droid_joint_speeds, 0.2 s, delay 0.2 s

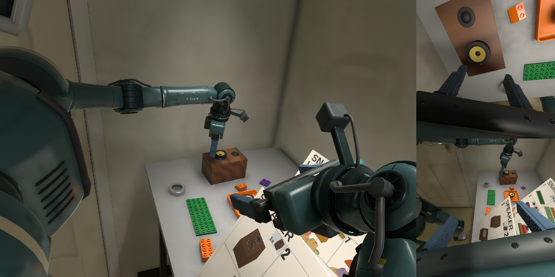R joints 52 45 -25 110 -68 84 -46, 418 -121 411, -1 85 -52, 98 12 17, 110. L joints 63 42 -54 50 -120 93 -25, 557 449 134, -6 7 -100, -45 -89 -4, 69. Torso joints 436. Base. Camera 198 -415 672, 32 82 -47, 94 -33 6

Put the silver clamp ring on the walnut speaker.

[0.00, 0.00, 0.00, 0.00, 0.00, 0.00, 0.00, 0.00, -0.48, 0.29, 0.25, 0.69, 0.06, -0.01, 2.07, 0.37, 0.000, 0.000, 0.000, 0.00]
